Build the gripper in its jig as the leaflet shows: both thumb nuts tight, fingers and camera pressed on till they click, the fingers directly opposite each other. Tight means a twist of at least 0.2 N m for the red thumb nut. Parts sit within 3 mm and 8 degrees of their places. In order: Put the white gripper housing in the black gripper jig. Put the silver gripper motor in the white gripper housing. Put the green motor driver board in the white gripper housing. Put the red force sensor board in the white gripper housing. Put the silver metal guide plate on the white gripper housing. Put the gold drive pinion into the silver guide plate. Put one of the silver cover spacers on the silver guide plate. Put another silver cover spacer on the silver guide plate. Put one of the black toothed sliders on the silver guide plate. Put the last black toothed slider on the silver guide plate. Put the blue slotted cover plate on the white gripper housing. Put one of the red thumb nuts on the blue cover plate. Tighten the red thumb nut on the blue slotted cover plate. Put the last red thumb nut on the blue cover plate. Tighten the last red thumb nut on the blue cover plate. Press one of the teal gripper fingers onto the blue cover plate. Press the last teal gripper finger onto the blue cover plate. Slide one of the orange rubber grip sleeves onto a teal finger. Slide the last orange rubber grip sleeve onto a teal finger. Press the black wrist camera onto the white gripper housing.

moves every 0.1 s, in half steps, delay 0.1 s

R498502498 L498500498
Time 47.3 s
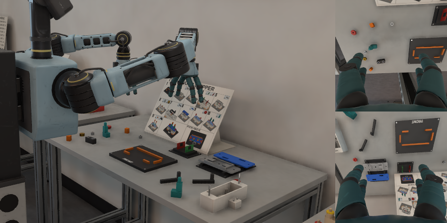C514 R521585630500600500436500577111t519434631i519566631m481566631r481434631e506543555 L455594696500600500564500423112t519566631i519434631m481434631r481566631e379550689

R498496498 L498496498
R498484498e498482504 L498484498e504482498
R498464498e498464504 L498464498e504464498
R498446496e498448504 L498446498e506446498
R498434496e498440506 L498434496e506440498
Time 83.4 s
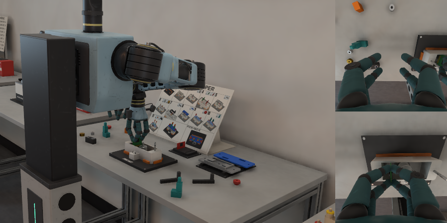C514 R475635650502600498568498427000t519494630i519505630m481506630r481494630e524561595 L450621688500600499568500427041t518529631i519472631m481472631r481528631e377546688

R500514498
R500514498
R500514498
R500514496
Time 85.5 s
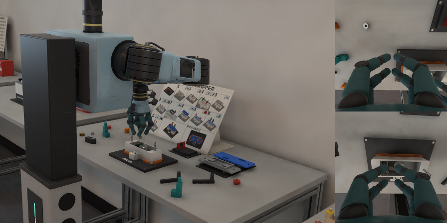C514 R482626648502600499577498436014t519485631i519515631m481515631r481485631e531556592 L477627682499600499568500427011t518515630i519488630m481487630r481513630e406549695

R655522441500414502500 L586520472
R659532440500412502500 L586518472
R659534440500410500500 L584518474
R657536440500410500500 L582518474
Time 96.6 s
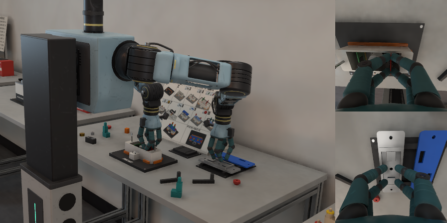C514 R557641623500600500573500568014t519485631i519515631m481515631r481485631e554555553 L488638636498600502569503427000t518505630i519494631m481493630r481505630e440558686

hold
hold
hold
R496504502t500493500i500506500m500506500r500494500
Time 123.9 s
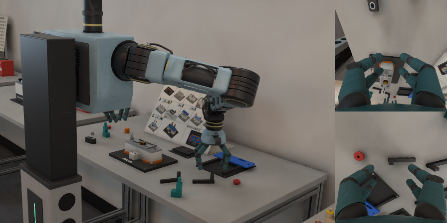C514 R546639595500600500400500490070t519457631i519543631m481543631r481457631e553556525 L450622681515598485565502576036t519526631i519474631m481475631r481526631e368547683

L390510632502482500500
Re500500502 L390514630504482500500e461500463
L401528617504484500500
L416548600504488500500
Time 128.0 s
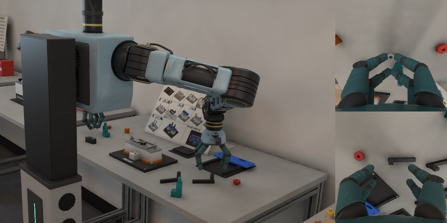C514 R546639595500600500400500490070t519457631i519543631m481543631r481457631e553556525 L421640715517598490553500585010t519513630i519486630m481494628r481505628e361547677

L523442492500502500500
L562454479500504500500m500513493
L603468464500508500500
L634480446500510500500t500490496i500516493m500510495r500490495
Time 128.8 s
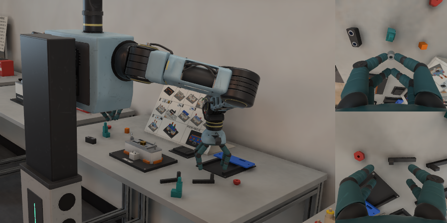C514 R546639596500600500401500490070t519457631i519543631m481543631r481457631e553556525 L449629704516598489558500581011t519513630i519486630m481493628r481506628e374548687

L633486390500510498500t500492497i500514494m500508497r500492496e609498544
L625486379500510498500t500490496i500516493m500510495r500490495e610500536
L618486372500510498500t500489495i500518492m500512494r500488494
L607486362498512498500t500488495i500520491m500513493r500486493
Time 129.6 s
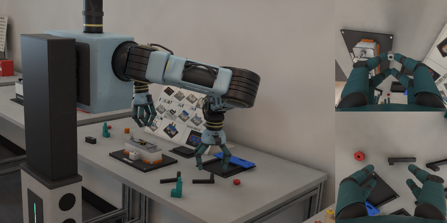C514 R546639595500600500401500490070t519457631i519543631m481543631r481457631e553556525 L484624669515598487567500575009t519512630i519486630m481494628r481505628e405549695

L555488334498510498500
L541488333498510498500
L528490340498510498500
L516506373
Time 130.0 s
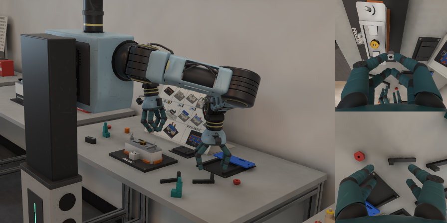C514 R546639595500600500401500490070t519457631i519543631m481543631r481457631e553556525 L495622644515598486570499571009t519512630i519486630m481494628r481505628e425550693

L509522412498506500500
L503526454
hold
Lt500490496i500517493m500510495r500490495
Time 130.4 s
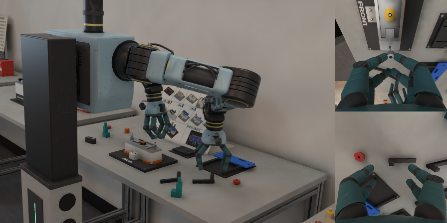C514 R546639595500600500401500490070t519457631i519543631m481543631r481457631e553556525 L497625626514598485573500568009t519512630i519486630m481494628r481505628e438553688

L498504498500500498500t500495498i500511496m500504498r500496498
Lt500496499i500508497m500502499r500498499
Li500509497
hold
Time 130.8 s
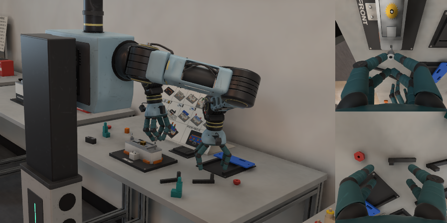C514 R546639595500600500401500490070t519457631i519543631m481543631r481457631e553556525 L497625626514598485573500568010t519513630i519486631m481494628r481506628e438553687

hold
hold
L496502502
L494502504
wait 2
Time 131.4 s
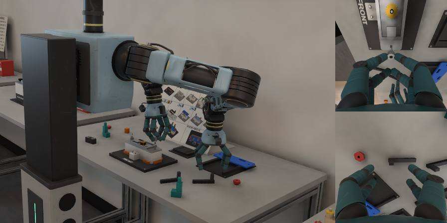C514 R546639595500600500401500490070t519457631i519543631m481543631r481457631e553556525 L497625626514598485573499568011t519513631i519486631m481493628r481506629e438553688

hold
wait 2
L500502498502500502500
L502504498502500504500
L502506498
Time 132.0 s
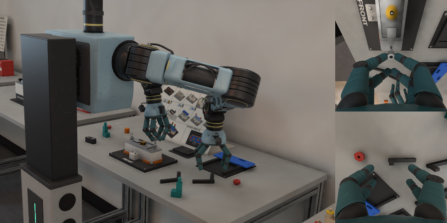C514 R546639595500600500401500490070t519457631i519543631m481543631r481457631e553556525 L497625626514598486573499568011t519513631i519486631m481493628r481506629e438553688

L500512498502500502500i500508497m500502499r500498499
L498514498
L498516500
L498516500
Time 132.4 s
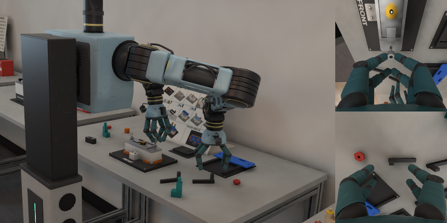C514 R546639595500600500401500490070t519457631i519543631m481543631r481457631e553556525 L498627626512598486573500568011t519513631i519486631m481493628r481507629e439554687

L498516500
L496516500
L496516500
L498518500
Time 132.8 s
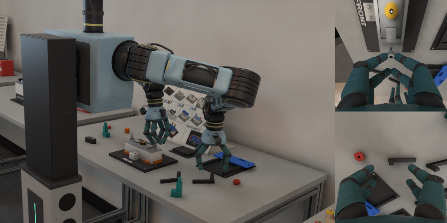C514 R546639595500600500401500490070t519457631i519543631m481543631r481457631e553556525 L498629626512598487573500568011t519513631i519486631m481493628r481507629e440555686

L498518500
L498518500
L498516500
L498516500
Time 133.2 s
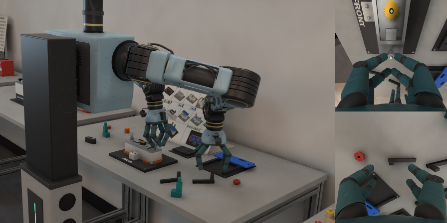C514 R546639595500600500401500490070t519457631i519543631m481543631r481457631e553556525 L498631626512598487573500568011t519513631i519486631m481493628r481507629e440556686

L498516500
L498516500
L498516500
hold
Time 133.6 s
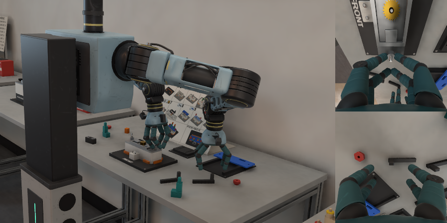C514 R546639595500600500401500490070t519457631i519543631m481543631r481457631e553556525 L498634626512598487573500568011t519513631i519486631m481493628r481507629e440558686

hold
L498502500t500492497i500511496m500506498r500494498
hold
hold
Lr500494497
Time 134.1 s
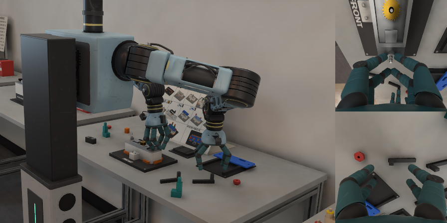C514 R546639595500600500401500490070t519457631i519543631m481543631r481457631e553556525 L498634626512598487573500568010t519513630i519486631m481494629r481506629e440558686

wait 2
R496520498t500509500i500491500m500491500r500510500 Lt500496499i500507498m500501500r500499500
R496540498500502500500t500512500i500488500m500488500r500512500
R496548498t500512500i500488500m500488500r500512500 L496502500
R498544500t500512500i500488500m500488500r500512500 Lt500495498m500502499r500498499
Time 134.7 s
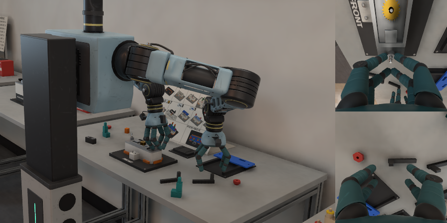C514 R546641595500600500400500490058t519464631i519538631m481538631r481463631e553557525 L498634626512598487573500568011t519513631i519486631m481493629r481507629e440558686

R498530500t500502500i500497500m500497500r500503500 Li500506498m500501499r500499499
Rt500507499i500489498m500489498r500511498 Lt500496498
Rt500502500i500498500m500498500r500502500
R496502498t500508499i500490498m500489498r500510498 L498502500
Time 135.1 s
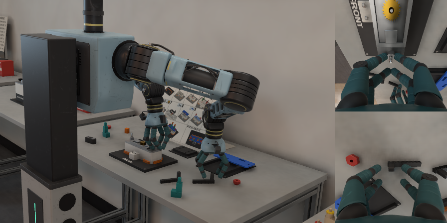C514 R546646595500600500400500491040t519472631i519528631m481528631r481472631e553559526 L498634626512598487573500568011t519513631i519486631m481493629r481507629e440558686

Rt500501501i500499501m500499501r500501501 Lt500494498i500508497m500503499r500497499
Rt500505499i500492499m500492499r500508499 Li500509497m500504498r500496498
Rt500505500i500496501m500496501r500504501 Lt500495499i500507498m500503499r500497499
Rt500512500i500489500m500489500r500511500 Lt500499500i500502500m500501500r500499500
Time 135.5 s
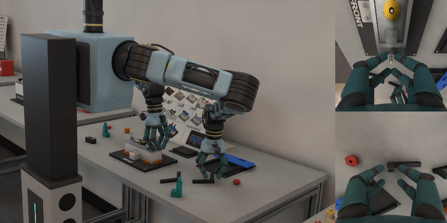C514 R546647595500600500400500491026t519478631i519521630m481521631r481480630e553559526 L498634626512598487573500568011t519513630i519486631m481493629r481506629e440558686

R498502500500502500500t500504500i500497500m500497500r500503500 L498500500t500501500i500499500m500498500r500502500
Rt500512496i500481493m500481493r500519493 L498498500t500503500i500497500m500496500r500504500
Rt500504500i500496500m500496500r500504500 L498494500t500505500i500495500m500494500r500506500
Rt500501501i500500501 L498480500t500511500i500490500m500487502r500513502
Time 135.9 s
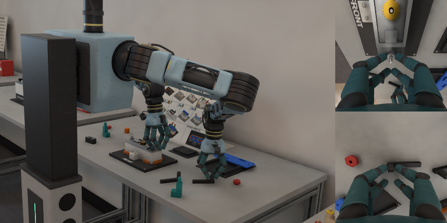C514 R546647595500600500400500491010t519486630i519513630m481513630r481487630e553559526 L498634626512598487573500568014t519515631i519484631m481492629r481508629e440558686

Rt500506498i500490496m500494498r500506498 L494464506t500508500i500492500m500488502r500513502
Rt500518490i500473484m500477486r500523486 L481458535500504500500i500495500m500490502
R498498500t500522486i500466477m500470479r500530479 L463462569500508500500m500494501r500506501
R496482502t500518489i500470481m500477484r500523484 L442474606500514500500
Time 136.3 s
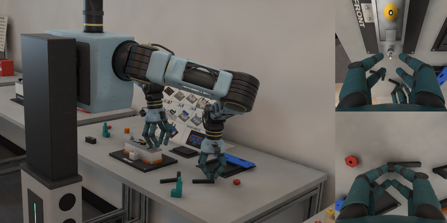C514 R546647595500600500400500492006t519489630i519512630m481506628r481494628e553559526 L497629627513598487573500568031t519524631i519476631m481480631r481520631e438555687

R495466508500496500500t500519491i500470482m500476485r500523485 L422482627500518500500m500498500r500502500
R491458541496476500500t500520491i500468481m500475484r500525484 L404488635500522502500
R484460581492452501500t500521489i500466478m500473481r500527481 L392488632500522502500e342470524
R471466620486428501500 L380490625500524502500e333470510
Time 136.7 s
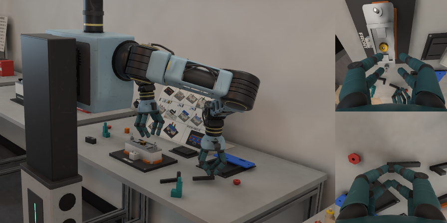C514 R546643596500600500401500489005t519489629i519511630m481505628r481495628e553558526 L487625645512598486579499562032t519524631i519476631m481477631r481523631e419551694

R453472643484410501500t500520489i500468480m500475483r500525483 L371490617502524502500
R429472645482400499500t500519490i500470481m500476484r500524484 L360490604502526502500
R405472637482394497500t500518491i500471482m500477486r500523486 L351490587502526502500
R384472624482394493500i500471483m500478486r500522486e451490673 L344490571502526502500
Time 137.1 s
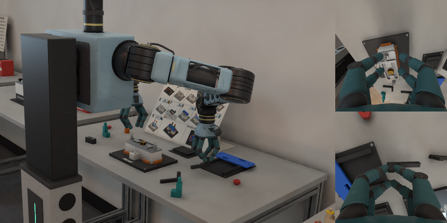C514 R538638618502600490418496443005t519489629i519511630m481505628r481495628e553559556 L465623665509598485587499550032t519524631i519476631m481476631r481524631e386547692

R371472611483394491500i500472483 L345490555500526502500
R360474598485394487500t499517492m500479487r500521487 L365490536500522502500
R353474587487394485500i500472484 L392492522500518502500
R346474575489394485500 L431496511
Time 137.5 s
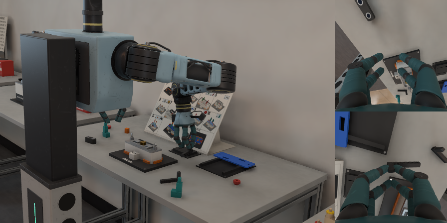C514 R518633636514598485462491408005t519489630i519511630m481505628r481495628e541557581 L442621673508598483592499538032t519524631i519476631m481476631r481524631e363547679

R341474562491396483500
R336476546495396484500
R334476526497396482500t501516492i500473484m500480488r500520488
R334476498499398482500
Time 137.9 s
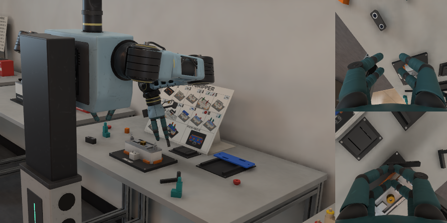C514 R497629645528596491509488401005t518489630i519511630m481505628r481495628e529555593 L436621675507598483594499535032t519524631i519476631m481476631r481524631e359547676

R341480474501404482500
R376498467503424486500
R418518472503448492500e454508521
R457524483e479518506
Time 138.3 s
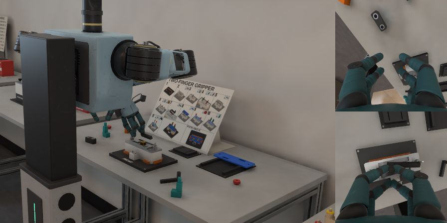C514 R471626643538592510559484421005t519489630i519511630m481505628r481495628e513552603 L436621674506598483594500535032t519524631i519476631m481476631r481524631e359547676

hold
hold
hold
hold
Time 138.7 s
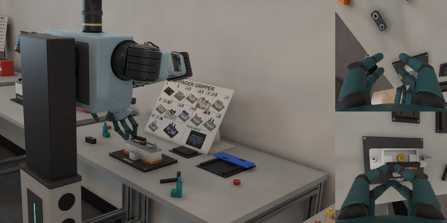C514 R468629642538592513565484426005t519489630i519511630m481505628r481495628e512555603 L436621675506598483594500535032t519524631i519476631m481476631r481524631e359547676

hold
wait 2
R502502496
L502500494
hold
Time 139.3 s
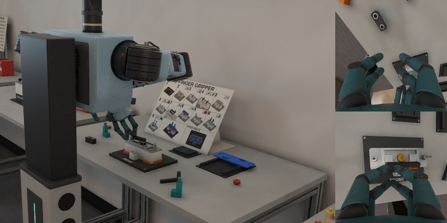C514 R468629642537592513565484426005t519489630i519511630m481505628r481495628e512555603 L436621675506598483594500535032t519524631i519476631m481476631r481524631e359547676

hold
hold
L500502498
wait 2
R500504496498498498500
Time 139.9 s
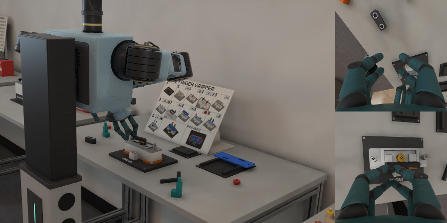C514 R468629642538592513565484426005t519489630i519511630m481505628r481495628e513555603 L436621674506598483594500535032t519524631i519476631m481476631r481524631e360547676

R500508496496498494500t499515493
R500512496494498494500
R500516496e488514503
R498516496e492522499
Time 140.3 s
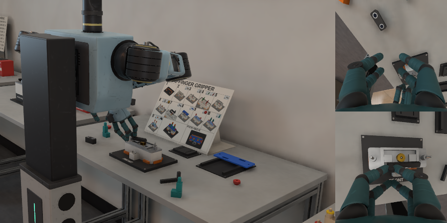C514 R468630642540591512565481426005t518489630i519511630m481505628r481495628e511555603 L436621674506598483594500535032t519524631i519476631m481476631r481524631e360547676

R496512494e498524496
R496506494498500502500e502520494
R498500496491502509500e511514493
R502498498485502517500
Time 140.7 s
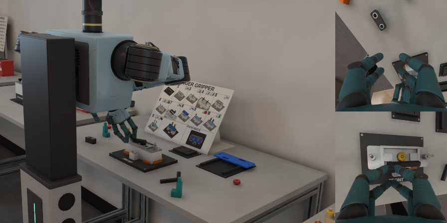C514 R468632641540591511565480427005t518489630i519511630m481505628r481495628e511558603 L436621674506598483594500535032t519524631i519476631m481476631r481524631e360547676

R504496502480504523500
R506496504480504527500
R508496505480506529500
R508498505480504529500
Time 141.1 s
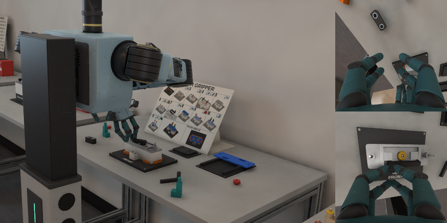C514 R468631642529596500566480428005t518489630i519511630m481505628r481495628e514560601 L436621674506598483594500535032t519524631i519476631m481476631r481524631e360547676

R508498505480504529500
R508500503484504527500
R508504501492502523500
R508506497504498520500
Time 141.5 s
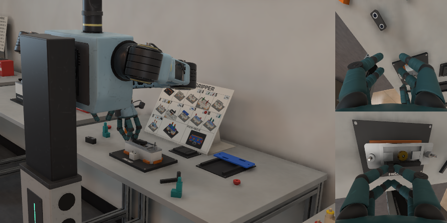C514 R469631642513599489567483428005t518489630i519511630m481505628r481495628e518562599 L436621674506598483594500535032t519524631i519476631m481476631r481524631e359547676

R509506493515496519500
R509504493517496517500
R507506492513496511500
R504508496508498507500
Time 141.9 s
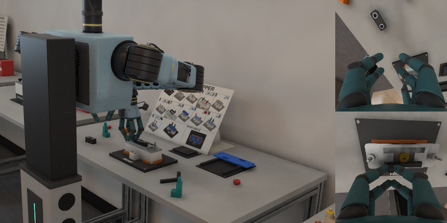C514 R470631642505600496570493428005t518489630i519511630m481505628r481495628e523563595 L436621674506598483594500535032t519524631i519476631m481476631r481524631e359547676

hold
R500502498500500500500
hold
hold
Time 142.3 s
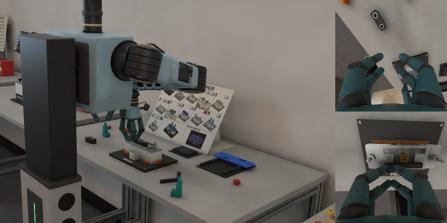C514 R470631642504600498570496429005t518488630i519510629m481505628r481495628e525563594 L436621674506598483594500535032t519524631i519476631m481476631r481524631e359547676

hold
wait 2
Ri499475485r500519488 L500498496
R500500496t500508497i500487494m500490495r500510495 L509484491
Rt500499500i500501500m500501500r500499500 L519470483
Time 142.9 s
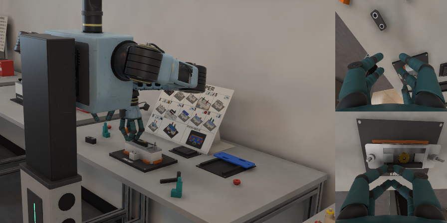C514 R470631642504600497570495429005t518488630i519510629m481505628r481495628e525563594 L436621674506598483594500535032t519524631i519476631m481476631r481524631e359547676

R500498496t500498500i500502500m500502500r500498500 L534474472
R500494498t500496500i500504500m500504500r500496500 L545486465
R500480498t500488500i500512500m500514501r500486501 L551500460
R504464500502498502500t500475500i500527501m500527502r500473502 L555506458
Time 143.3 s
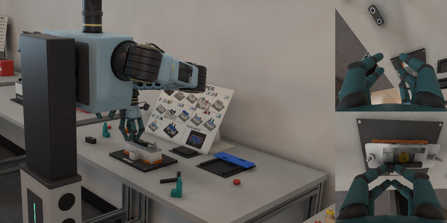C514 R470631642504600497570495429012t518485630i519513630m481508628r481492628e525563594 L441617671506598484594500535032t519524631i519476631m481476631r481524631e365547680

R526458506502488502500t500470500i500532501m500535502r500465502 L555508456
R557462516500472502500t500478500i500525501m500528501r500472501 L557510456
R596478527500454500500m500518500r500482500 L557510456
R630494534500438500500 L559512456
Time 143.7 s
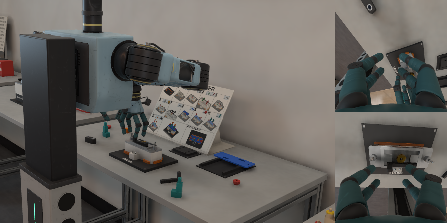C514 R475625644503600498576496435071t518455631i519543631m481541631r481459631e529559592 L450618665506598484594500535032t519524631i519476631m481476631r481524631e375547687

R654504534502430500500m500504500r500496500 L560512454
R664508528502426502500 L560512454e586500529
R669508521502426502500 L558510452
R670508511502426502500 L558510452
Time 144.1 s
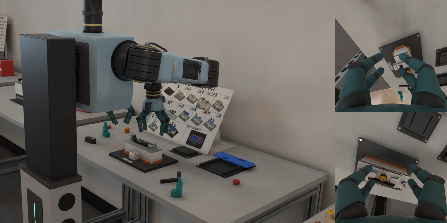C514 R494625649503600499592497461076t518453631i519546631m481546631r481454631e536557587 L458620659506598483594500535032t519524631i519476631m481476631r481524631e385548692

R670510501502426500500 L558510454
R669510491502426500500 L558510452
R670510483500428500500 L556512452
R669510473500428500500 L554512450
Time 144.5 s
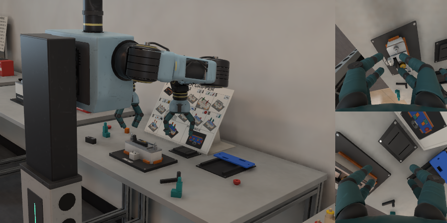C514 R521626651501600500600499500077t518453631i519547631m481547631r481453631e542555579 L468621653506598484594500535032t519524631i519476631m481476631r481524631e398548695

R667510464500430500500 L554512450e584506498
R666508456500430500500 L552510448
R660508448500432500500 L552510448
R653508445500436500500 L550510446
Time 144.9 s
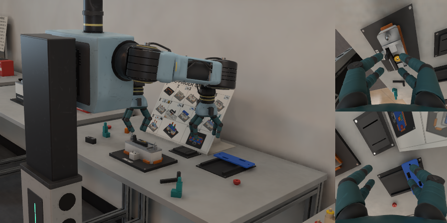C514 R550627647500600500591500541077t518453631i519547631m481547631r481453631e548555571 L477623644506598483594500535032t519524631i519476631m481476631r481524631e415550695

R628508447500446500500 L548512445
R599506457500456498500 L548512445
R560504470500472498500 L546512443
L546512443
